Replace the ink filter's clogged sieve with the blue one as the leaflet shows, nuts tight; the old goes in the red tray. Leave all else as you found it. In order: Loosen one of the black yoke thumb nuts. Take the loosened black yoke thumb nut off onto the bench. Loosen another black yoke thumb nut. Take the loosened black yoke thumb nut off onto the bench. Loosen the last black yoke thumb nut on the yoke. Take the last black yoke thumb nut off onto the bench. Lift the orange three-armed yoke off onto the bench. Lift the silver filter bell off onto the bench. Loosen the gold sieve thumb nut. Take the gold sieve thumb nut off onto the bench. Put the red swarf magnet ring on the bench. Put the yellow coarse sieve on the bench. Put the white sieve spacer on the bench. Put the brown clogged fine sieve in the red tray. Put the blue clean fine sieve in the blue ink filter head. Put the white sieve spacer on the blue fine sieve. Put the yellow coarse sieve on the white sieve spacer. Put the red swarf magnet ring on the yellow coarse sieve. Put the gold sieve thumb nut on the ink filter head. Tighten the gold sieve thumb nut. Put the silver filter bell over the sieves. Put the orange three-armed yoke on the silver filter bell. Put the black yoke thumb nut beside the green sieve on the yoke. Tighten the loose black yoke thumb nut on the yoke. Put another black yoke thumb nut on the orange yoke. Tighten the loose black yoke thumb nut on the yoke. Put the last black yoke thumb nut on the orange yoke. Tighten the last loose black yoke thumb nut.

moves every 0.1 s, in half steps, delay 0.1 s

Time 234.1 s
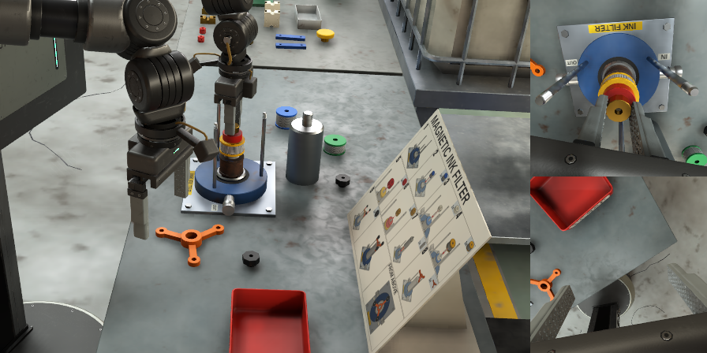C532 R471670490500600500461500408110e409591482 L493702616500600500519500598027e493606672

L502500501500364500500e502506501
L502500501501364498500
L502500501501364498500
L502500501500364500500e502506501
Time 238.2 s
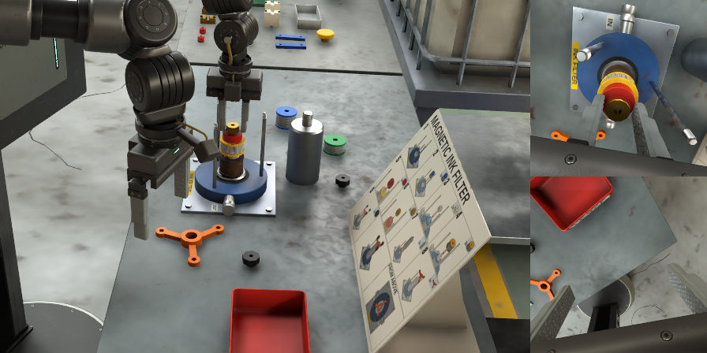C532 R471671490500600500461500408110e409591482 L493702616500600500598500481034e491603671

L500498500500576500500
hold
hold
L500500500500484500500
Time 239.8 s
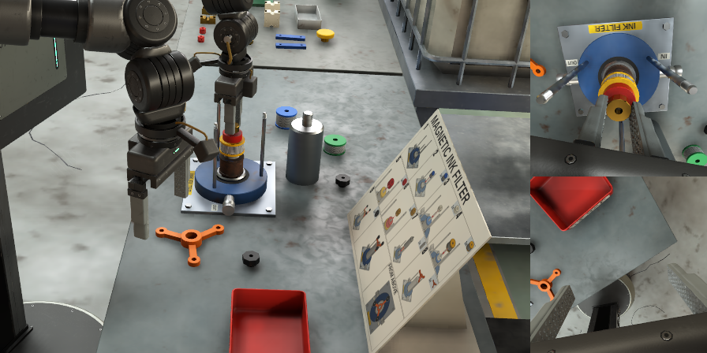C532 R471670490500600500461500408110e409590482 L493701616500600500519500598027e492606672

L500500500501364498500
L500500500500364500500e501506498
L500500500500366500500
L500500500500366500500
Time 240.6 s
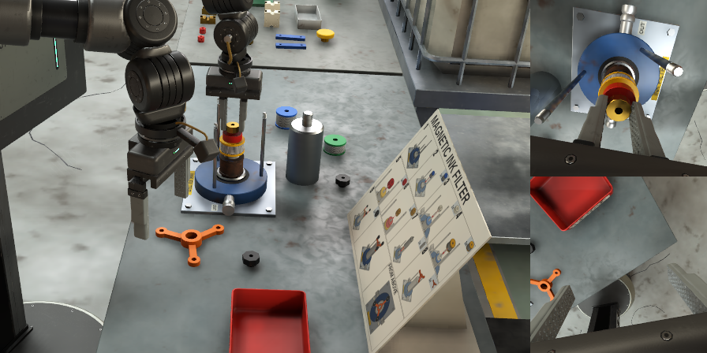C532 R471670490500600500461500408110e409591482 L493701616500600500400500497027e493609673

L500500500500364500500
L500500500500378500500
L500500500500424500500
hold
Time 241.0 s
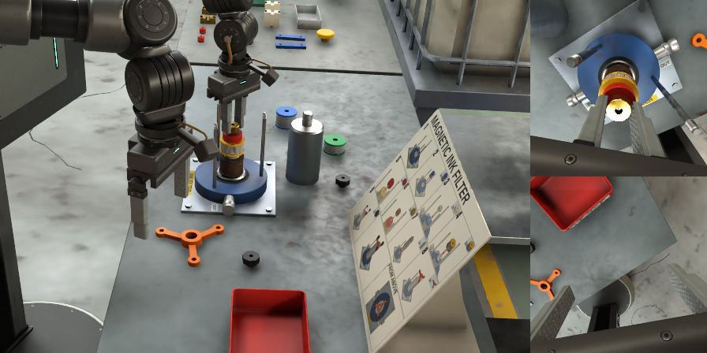C532 R471670490500600500461500408110e409590482 L493701616500600500439500421027e494610673

hold
hold
L500500500500500500510
L500500500500500500507
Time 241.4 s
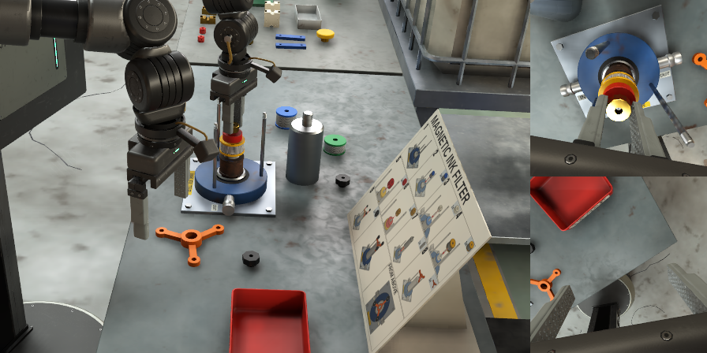C532 R471670490500600500461500408110e409590482 L493701616500600500450500413027e494611673

hold
L500500500
L500500500500514500500
L500500500500558500500e497492497
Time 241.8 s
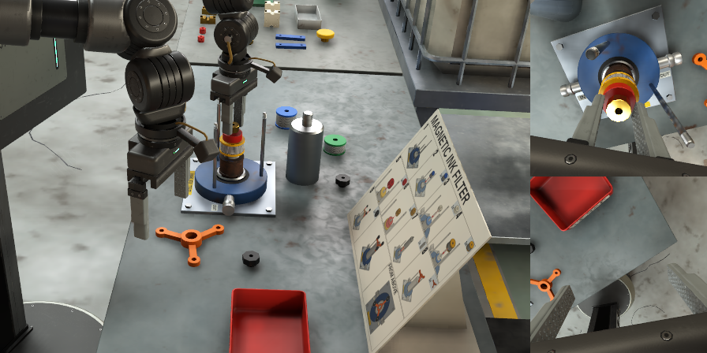C532 R471671490500600500461500408110e409590482 L493701616500600500450500414034e494611673

L500500500500604500500
L500500500500628500500e495488496
L500500500500632500500
L500500500500634500500
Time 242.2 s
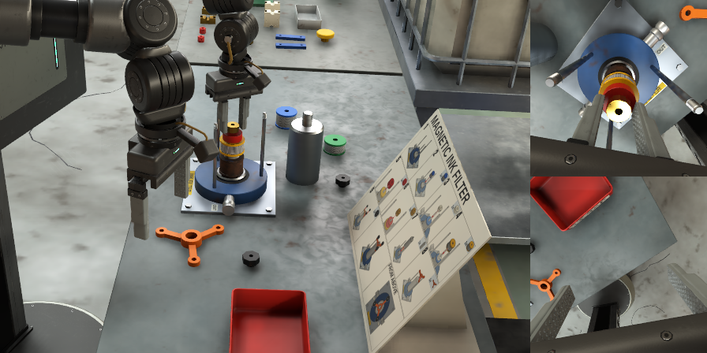C532 R471671490500600500461500408110e409590482 L493701616500600500407500462034e494609673

L500500500500636500500e495490496
L500500500500634500500
L500498500500634500500
L500498500500634500500e497492497
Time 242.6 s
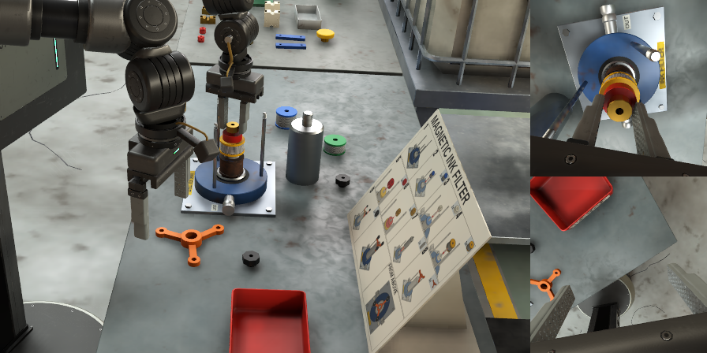C532 R471671490500600500461500408110e409591482 L493702616500600500412500548034e493608672

L500500500500634500500
L500500500500634500500
L499500502500634500500e497492497
L499500502500636500500
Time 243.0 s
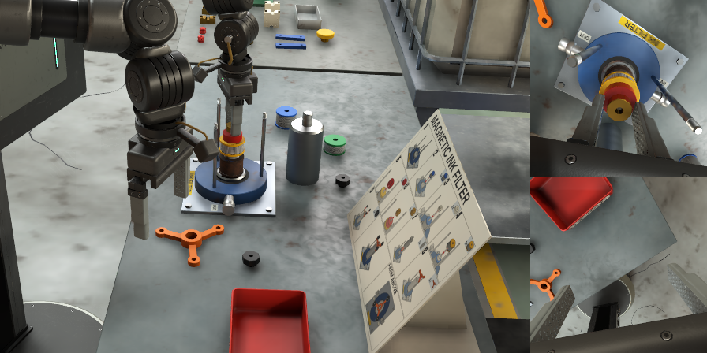C532 R471670490500600500461500408110e409591482 L493701616500600500482500598034e493607672

L500500500500634500500
L500500500498634499500e494490500
L500498500498632499500
L500498500500632500500
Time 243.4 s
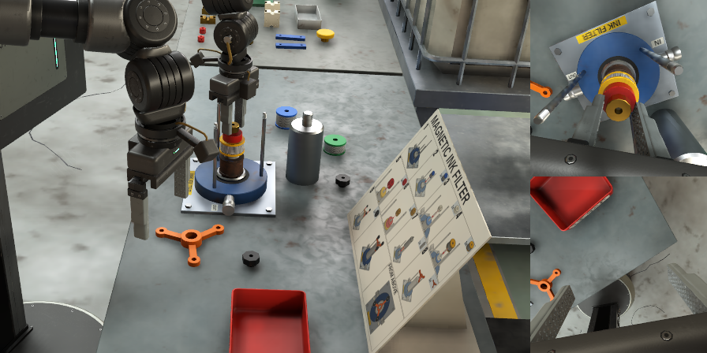C532 R471671490500600500461500408110e409590482 L493702616500600500566500576034e492605671

L498500499500634500500e497494497
L500500500500636500500
L500500500500634500500
L500500500500634500500e495492496
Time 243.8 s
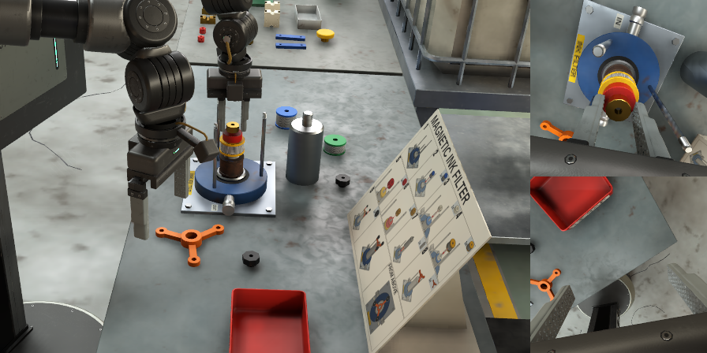C532 R471671490500600500461500408110e409591482 L493701616500600500600500497034e491604671

L500500500500618500466
L500498500500574500500
hold
L500500500500506500500
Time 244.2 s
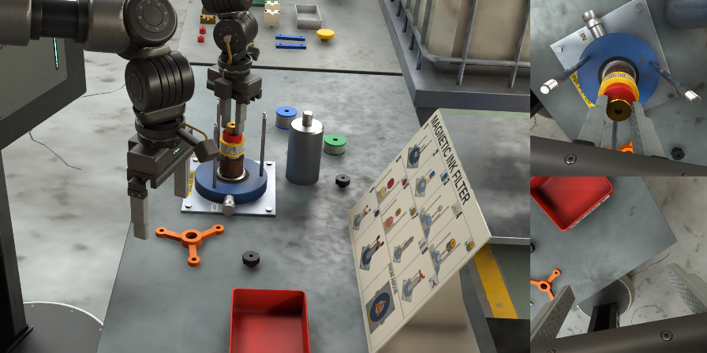C532 R471670490500600500461500408110e409591482 L493701616500600500577500436027e491602671

L500500500500486500500
L500500500500440500500
L500498500500396500500e502504501
L502498501500372500500
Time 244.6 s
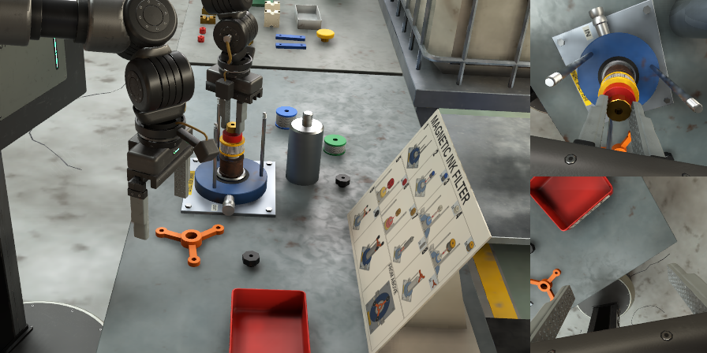C532 R471670490500600500461500408110e409591482 L493701616500600500589500455026e491603671

L500498500500366500500
L500498500500364500500e503504500
L500498500500364500500
L500498500500366500500
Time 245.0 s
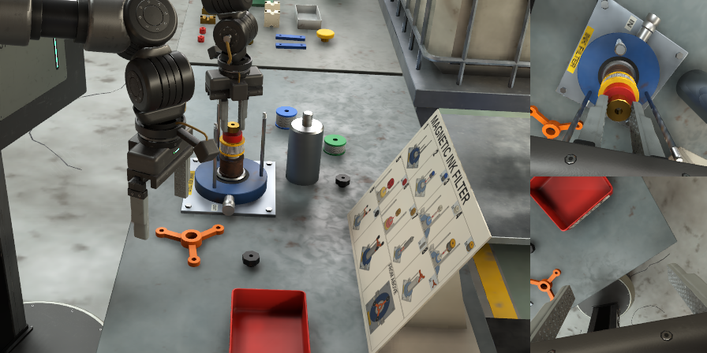C532 R471670490500600500461500408110e409591482 L493701616500600500592500540026e492604671

L500498500500366500500e503506503
L500498500500364500500
L500496500500366500500
L500496500500364500500e500504503
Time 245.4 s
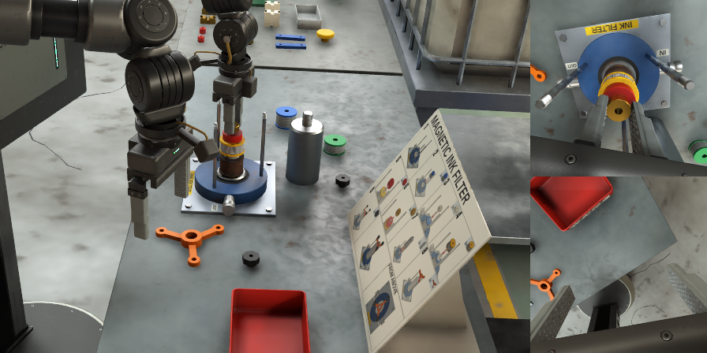C532 R471670490500600500461500408110e409590482 L493701616500600500526500597026e492605671

L500496500500366500500
L500496500500366500500
L500496500500366500500e503504503
L500496500500364500500
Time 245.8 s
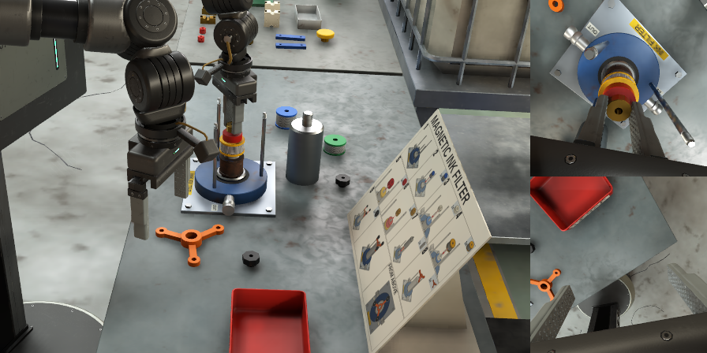C532 R471671490500600500461500408110e409591482 L493701616500600500442500581026e493607672

L500496500500364500500
L500494500500366500500e500502503
L500494500500364500500
L500494500500364500500
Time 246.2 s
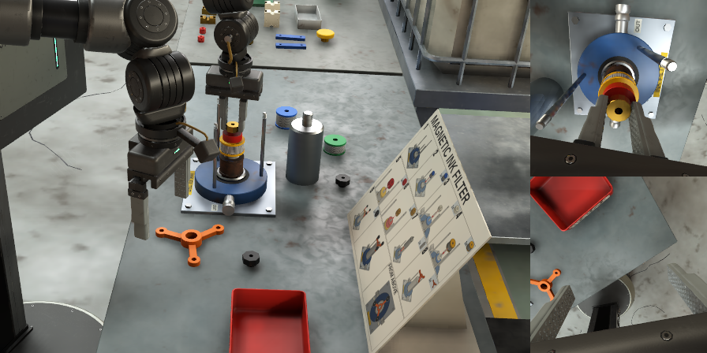C532 R471671490500600500461500408110e409590482 L493701616499600500400499505026e493608673

L500494500500366500500e500504503
L500494500500364500500
L500494500500380500500
L500494500500424500500
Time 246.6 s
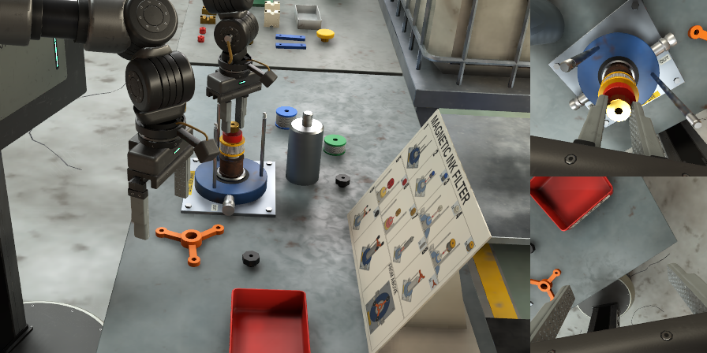C532 R471671490500600500461500408110e409591482 L493701616499600500433499426026e494609673

hold
L500500500
hold
L500500500
L500482500
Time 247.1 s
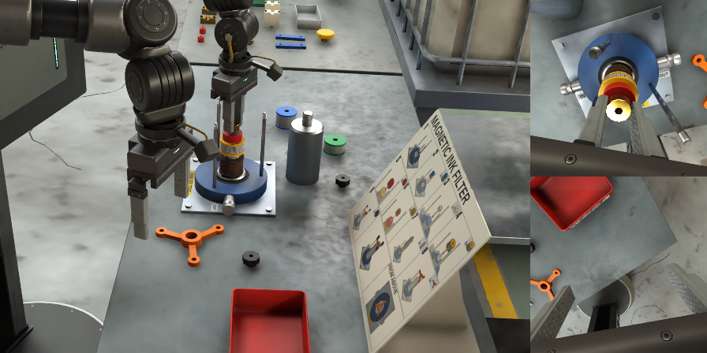C532 R471671490500600500461500408110e409590482 L493700616499600500451499413026e494610674

L500458500e485468505
L501424498e472446507
L503398497e456420504
L519400482e459424486
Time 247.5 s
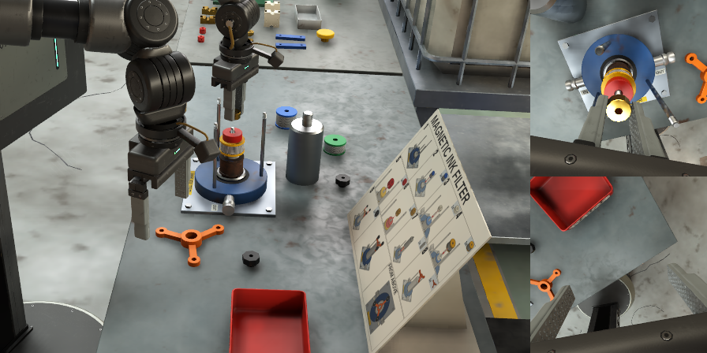C532 R471671490500600500461500408110e409591482 L494691616500600500451499413026e491605675

L543424460e473444458
L568474437e500484428
L587514422
L595548416
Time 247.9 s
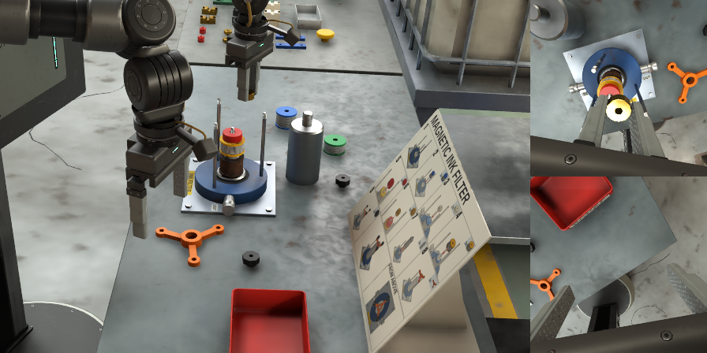C532 R470670490500600500461500408110e409590482 L502679608499600500451499413026e486594668

L591566418
L583582424500500497500
L576592431
L571604437
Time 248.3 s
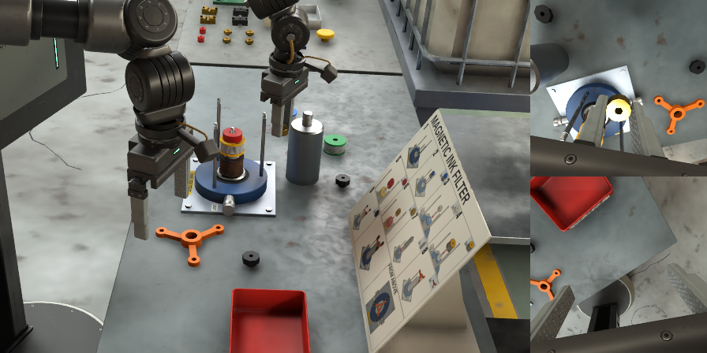C532 R471671490500600500461500408110e409590482 L520692592499600500451500413026e492604648

L564612442
L555620450e512608423
L547626459e508622430
L534628471e503620442
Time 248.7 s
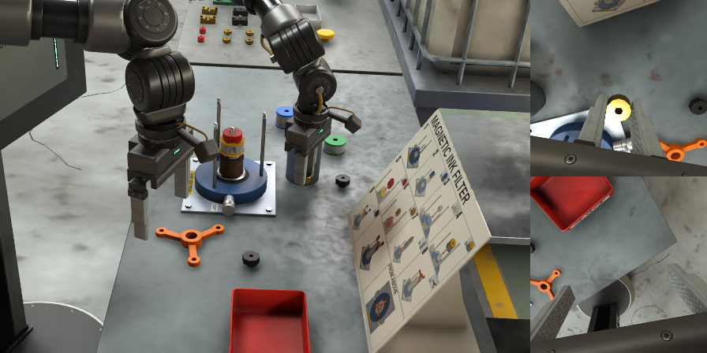C532 R471671490500600500461500408110e409590482 L532713582499600500451500413026e495621630

L521624482e497610455
L511600491e495584472
L503574497
L500540500
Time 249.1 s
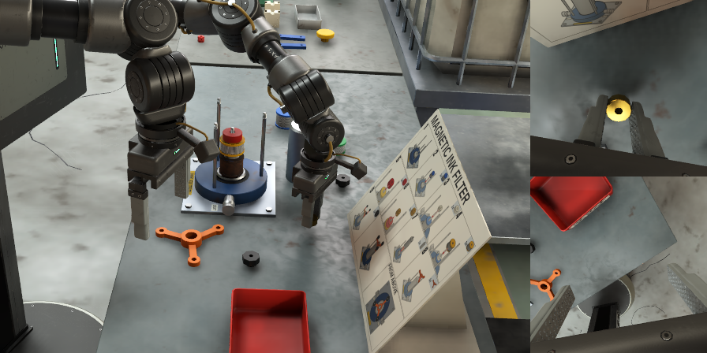C532 R471671490500600500461500408110e409590482 L536734578499600500451500413026e495642621

L499518502
L500504500
hold
hold
L500502500500500500512
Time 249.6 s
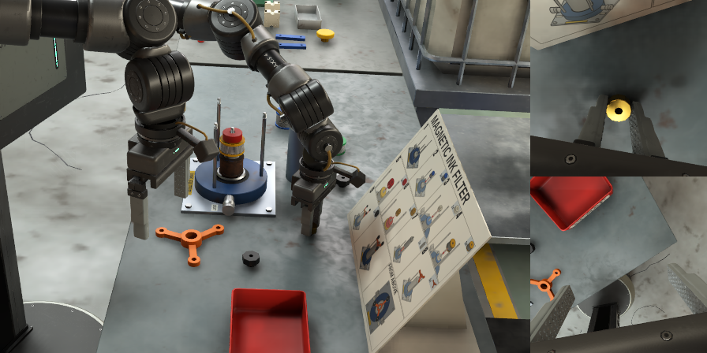C532 R471670490500600500461500408110e409590482 L536738578500600500451500413026e494646620

hold
hold
hold
L500492500
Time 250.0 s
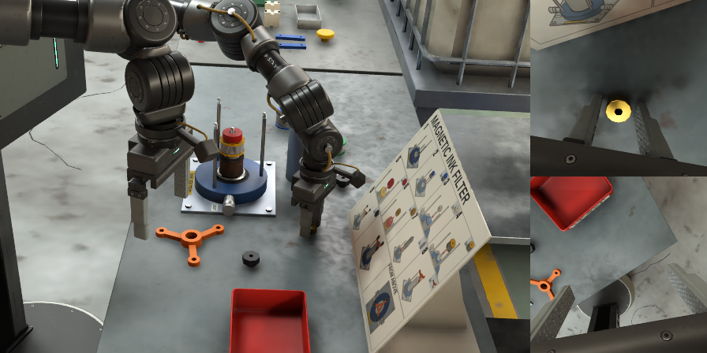C532 R471671490500600500461500408110e409590482 L536738578500600500451500413038e494646620

L499468502
L496436505500502500516
L485402514500506500500
L471382527500512500500
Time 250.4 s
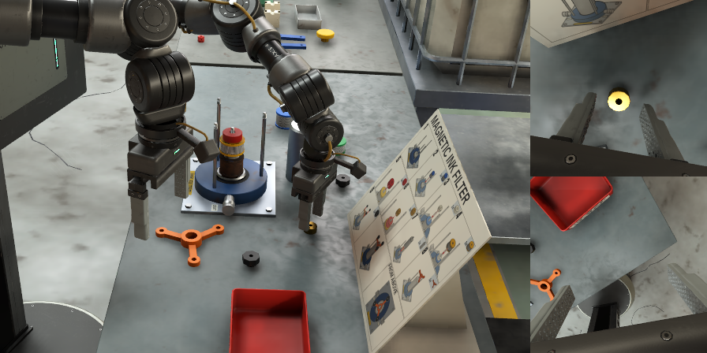C532 R471671489500600500461500408110e409590482 L535730579500600500450500413054e495642621

L453372541500514500500
L441376555500514500500e503390593
L432382563502514501500e491386596
L424390569500514503500e484396597
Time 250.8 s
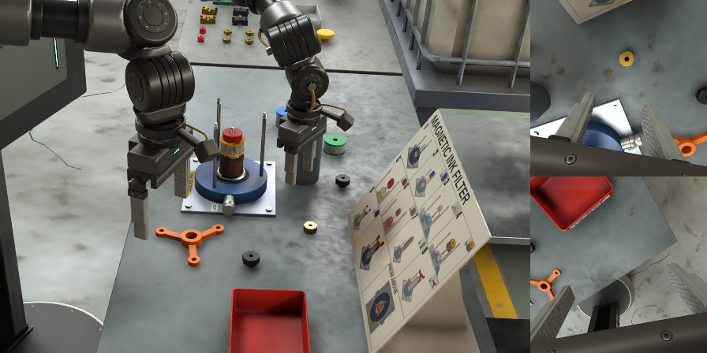C532 R471671490500600500461500408110e409590482 L527707587501600500443500418054e497624636

L420396570500516503500e475402595
L416404575500516503500e467408596
L412412579502514501500e462420595
L409422582502514501500e458432596
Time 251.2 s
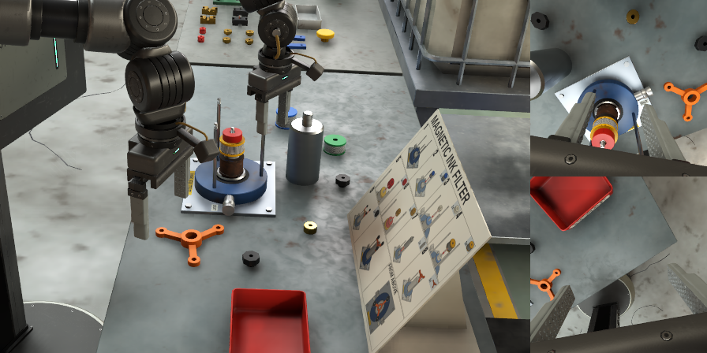C532 R471671490500600500461500408110e409590482 L511688600501600499435500424054e493604655

L410444581502514501500e455440591
L422476570502514504500e465462576
L446526549502512504500e493500544
L473572524502508504500e525542517
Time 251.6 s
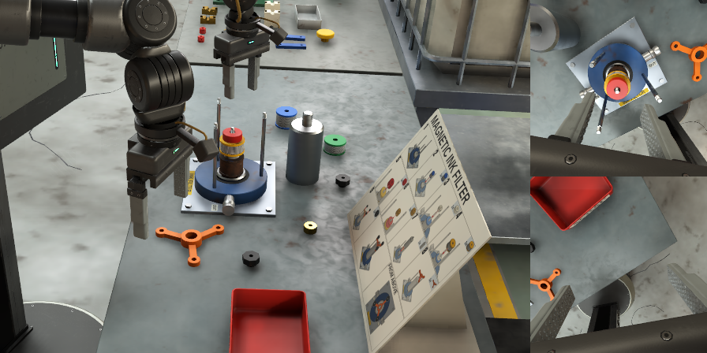C532 R470670490500600500461500408110e409591482 L495679614501600500428500430054e485593672

L492614509
L499626502
L499610502500502500500
L497574500
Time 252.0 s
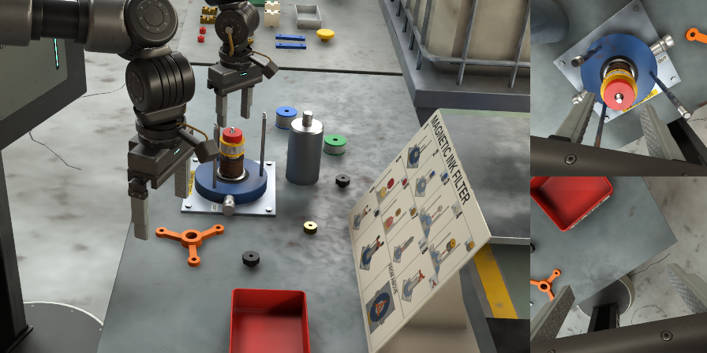C532 R471671489500600500461500408110e409591482 L494699616499600501427500432054e491604673

L497538500
hold
hold
hold
